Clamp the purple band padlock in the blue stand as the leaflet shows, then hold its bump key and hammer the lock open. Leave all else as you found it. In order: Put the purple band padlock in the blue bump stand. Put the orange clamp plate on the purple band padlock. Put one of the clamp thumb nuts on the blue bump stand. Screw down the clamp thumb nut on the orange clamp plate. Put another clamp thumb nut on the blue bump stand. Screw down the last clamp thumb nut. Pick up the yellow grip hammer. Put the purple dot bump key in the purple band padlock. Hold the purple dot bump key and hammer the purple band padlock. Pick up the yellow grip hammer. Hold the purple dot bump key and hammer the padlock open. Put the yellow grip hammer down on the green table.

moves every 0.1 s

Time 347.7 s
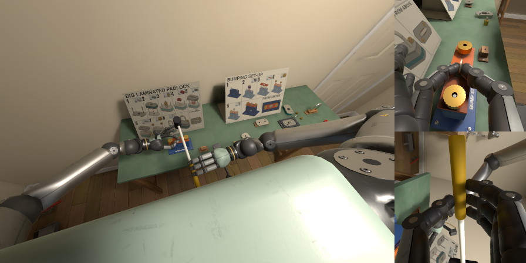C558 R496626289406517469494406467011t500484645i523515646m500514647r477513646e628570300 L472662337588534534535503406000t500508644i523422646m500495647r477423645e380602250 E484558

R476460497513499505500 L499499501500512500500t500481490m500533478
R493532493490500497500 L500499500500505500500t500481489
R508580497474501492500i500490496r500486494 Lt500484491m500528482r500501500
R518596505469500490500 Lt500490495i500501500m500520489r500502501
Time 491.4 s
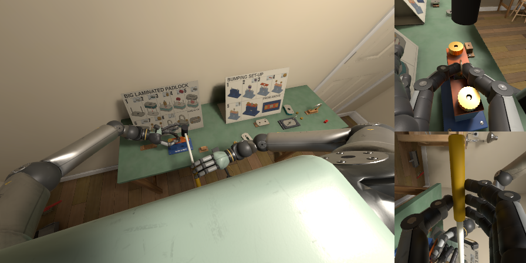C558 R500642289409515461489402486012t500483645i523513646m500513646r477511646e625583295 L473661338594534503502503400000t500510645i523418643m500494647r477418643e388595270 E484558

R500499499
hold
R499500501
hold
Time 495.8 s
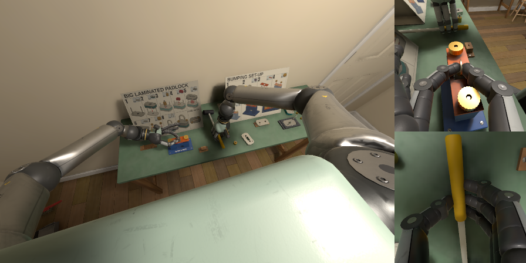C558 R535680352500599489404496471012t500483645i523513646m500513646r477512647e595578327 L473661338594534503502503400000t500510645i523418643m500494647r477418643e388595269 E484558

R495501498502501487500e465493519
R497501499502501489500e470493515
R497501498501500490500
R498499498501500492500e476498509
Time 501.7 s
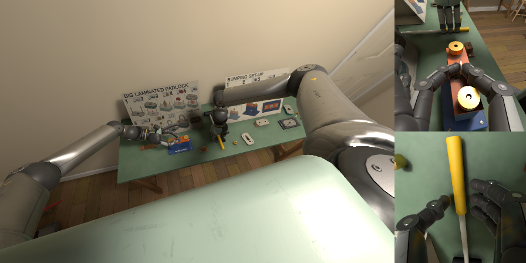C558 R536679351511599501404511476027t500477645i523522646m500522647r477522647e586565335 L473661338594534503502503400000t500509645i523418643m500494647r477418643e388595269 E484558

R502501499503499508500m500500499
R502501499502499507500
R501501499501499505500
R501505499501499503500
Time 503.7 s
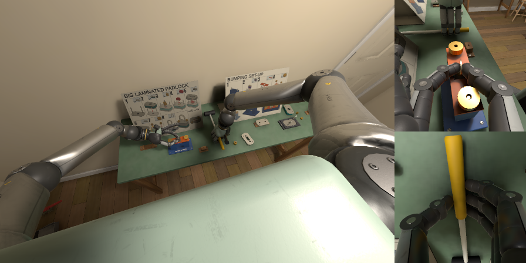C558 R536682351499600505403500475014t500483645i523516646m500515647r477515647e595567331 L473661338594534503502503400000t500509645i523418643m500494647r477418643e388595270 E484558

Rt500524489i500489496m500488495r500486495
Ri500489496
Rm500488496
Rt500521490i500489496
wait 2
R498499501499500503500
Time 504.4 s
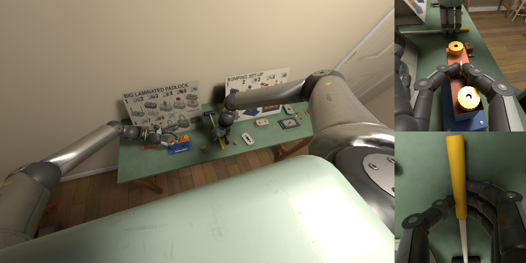C558 R536682351499600505403500474012t500485644i523515646m500515646r477515646e595567331 L473661338594534503502503400000t500509645i523418643m500494647r477418643e388595269 E484558

R497498503498501507500e507497497
R499497503498501511500
R503497501498500513500
R505497500497499516500
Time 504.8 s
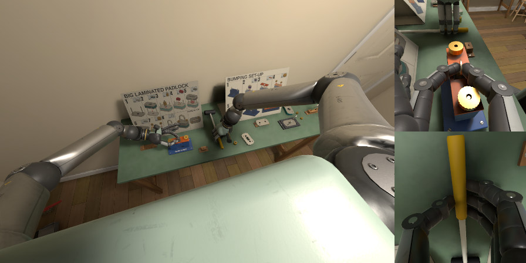C558 R536682352482598501405483475012t500485644i523515646m500515646r477514646e602566327 L473661338594534503502503400000t500509645i523418643m500494647r477418643e388595269 E484558

R505497500497499518500
R506496501497500519500
R506496501496500520500
R507496501496499520500
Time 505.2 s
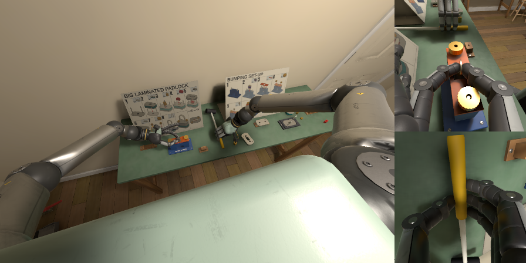C558 R538681353455589495414455477012t500485644i523515646m500515646r477514646e613566318 L472661338594534503502503400000t500509645i523418643m500494647r477418643e388595270 E484558

R506496501495499519500
R507495501495499519500
R507494501494499519500
R507494501493500519500
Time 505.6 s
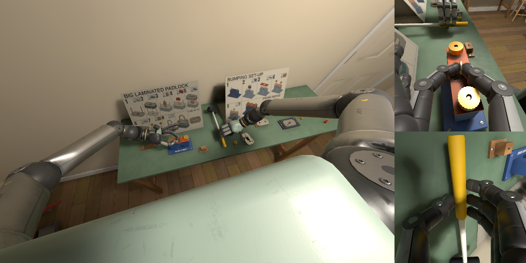C558 R540678354432572488430431481012t500485644i523515646m500515646r477514646e617569314 L472661338594534503502503400000t500509645i523418643m500494647r477418643e388595270 E484558

R506493501492500519500
R506493501492500518500
R506492501492500518500
R505491500491500517500
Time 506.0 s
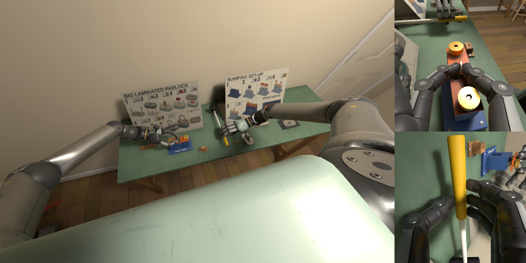C558 R543675354415549480452413491012t500485644i523515646m500515646r477514646e615575313 L472661338594534503502503400000t500509645i523418643m500494647r477418643e388595269 E484558

R505489501490501517500
R504488501489502517500
R505488501489502517500
R505486500490501517500
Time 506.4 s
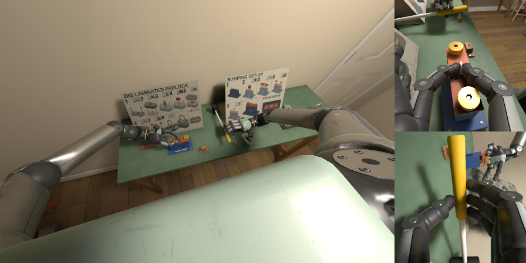C558 R545669355405523477475403507012t500485644i523515646m500515646r477514646e610585312 L472661338594534503502503400000t500509645i523418643m500494647r477418643e388595269 E484558

R504483498492501517500
R504478489494501516500
R505474478497501514500
R504475467502499508500
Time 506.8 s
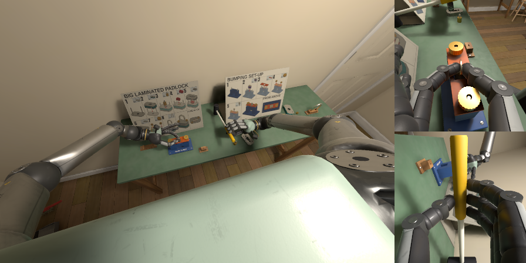C558 R547660349403500477496401514012t500485644i523516646m500515646r477513646e612590307 L472661338594534503502503400000t500510645i523418643m500494647r477418643e388595269 E484558

R504477459505498504500
R502480460506497502500
R502482462506497502500
R501484467505497502500
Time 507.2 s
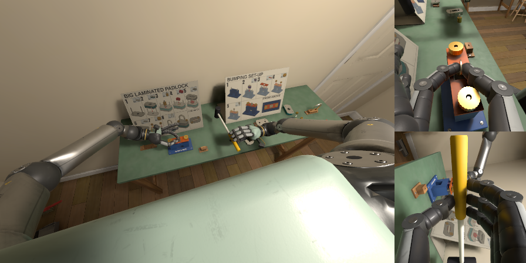C558 R548652333404499473499400506012t500485644i523516646m500515646r477513646e624581298 L472661338594534503502503400000t500509645i523418643m500494647r477418643e388595270 E484558

R501485470504498502500
R501487474504498501500
R501490479503498501500t500521490i500487495m500488495
R501491483503498501500
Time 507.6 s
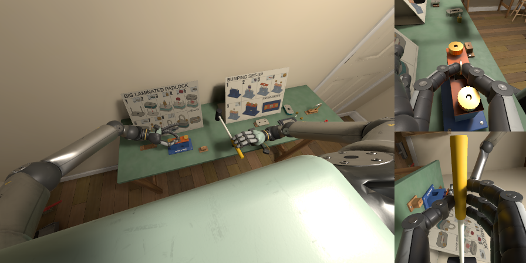C558 R549647323404499470500400502012t500485644i523516646m500515646r477513646e630574294 L472661338594534503502503400000t500509645i523418643m500494647r477418643e388595270 E484558

R500493486
R500495492
R499498496501500501500
hold
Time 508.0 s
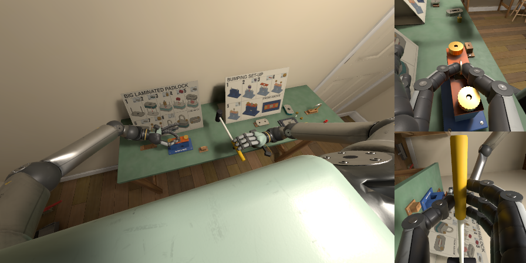C558 R549645320405499470501400501012t500485644i523516646m500514646r477513646e631572292 L472661338594534503502503400000t500509645i523418643m500494647r477418643e388595270 E484558

R499499499501500500500
hold
R498499498
R491499494502499500500
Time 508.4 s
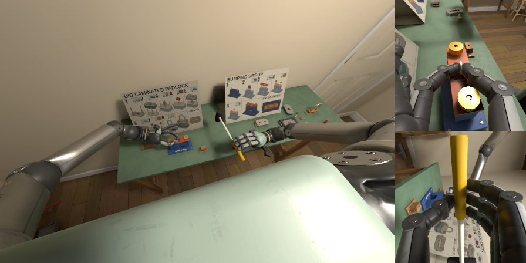C558 R549646320405499470501400500012t500485644i523516646m500514646r477513646e631572292 L472661338594534503502503400000t500509645i523418643m500494647r477418643e388595270 E484558

R482498489
R474497483503499500500
R468497479504500500500e500500500
R463496476504500501500e498502503
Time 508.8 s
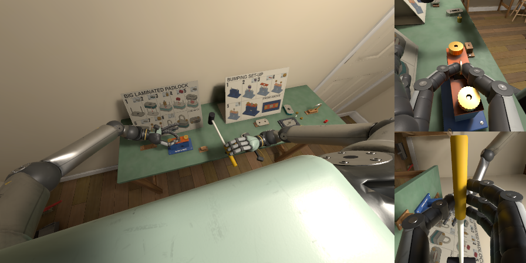C558 R537645312405500469501400496012t500485644i523516646m500514646r477513646e631572292 L472661338594534503502503400000t500509645i523418643m500494647r477418643e388595270 E484558

R459495474504499501500
R456495473504499501500
R457495472504500500500
R458494472504500500500
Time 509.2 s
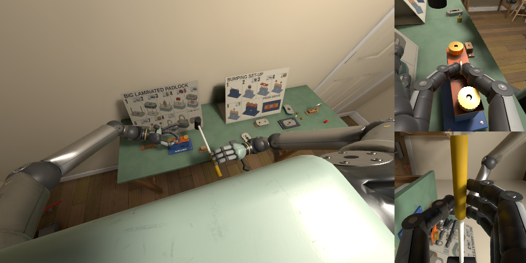C558 R518643301405501468502400491012t500485645i523516646m500514646r477513646e630575293 L472661338594534503502503400000t500509645i523418643m500494647r477418643e388595270 E484558

R462495475504500501500
R464497479503500501500
R466499482
R471502488
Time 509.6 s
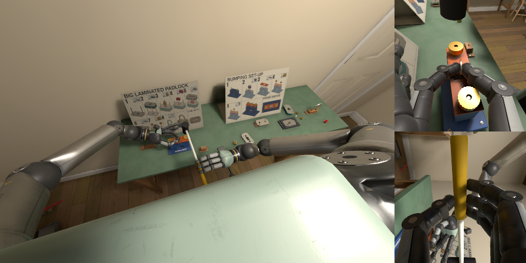C558 R503642292405501468503401489012t500485645i523516646m500514646r477513646e626582295 L472661338594534503502503400000t500509645i523418643m500494647r477418643e388595270 E484558

R475504492
R480504495
R485502495
R492501497
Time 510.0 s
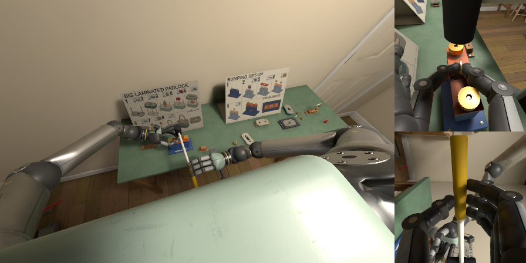C558 R495644290405501468503401489012t500485645i523516646m500514646r477513646e622588296 L473661338594534503502503400000t500509645i523418643m500494647r477418643e388595270 E484558

hold
R500499499
hold
hold
R500499499501500500500
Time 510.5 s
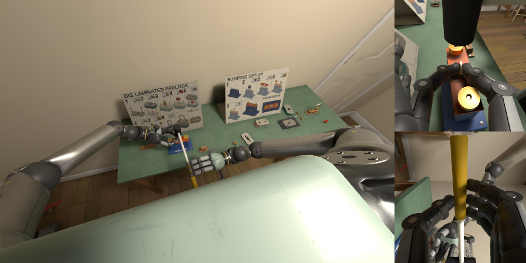C558 R495644291405501468502401488012t500485645i523516646m500514646r477513646e621589297 L472661338594534503502503400000t500509645i523418643m500494647r477418643e388595270 E484558

R501502498
R502507498499500499500
R502510498498500498500
R501509498498500498500
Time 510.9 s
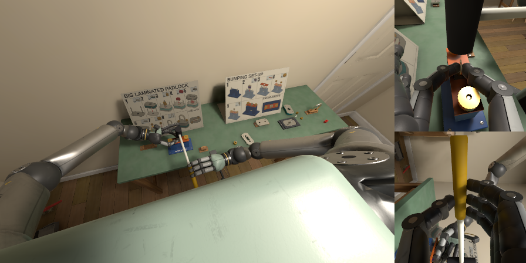C558 R496647290405503468500400491012t500485645i523516646m500514646r477513646e621589296 L472661338594534503502503400000t500509645i523418643m500494647r477418643e388595270 E484558

R500507499498500499500
R500506500498500499500
R500504500
R500503500500500500500
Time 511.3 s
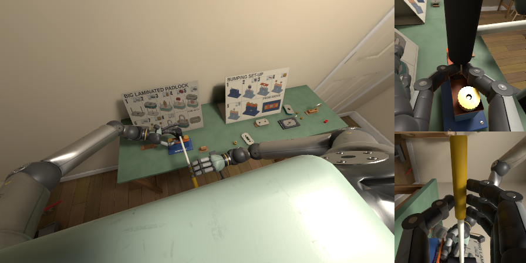C558 R496650290405503468499400494012t500485645i523516646m500514646r477513646e620591296 L472661338594534503502503400000t500509645i523418643m500494647r477418643e388595270 E484558

R499502499500500500500
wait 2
R500499499
hold
R499495499 L500499498500497500500t500487494i500498499m500514493r500498499
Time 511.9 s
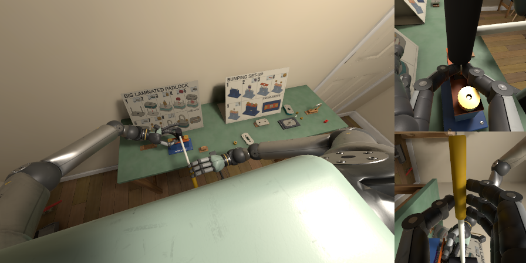C558 R496650290405503468499400494012t500485645i523515646m500514646r477513646e620591296 L472661338594534503502503400000t500509645i523418643m500494647r477418643e388595270 E484558

R497488498501500501500 L500500497500492500500t500480490m500525486
R496485498503499502500 L500500497500489500500t500476486i500500501m500531480r500501500
R498484497505499502500 L499499497500489500500i500503502r500503501
R500488498504500502500 L499499498501492499500t500478487i500505502m500531480r500504502
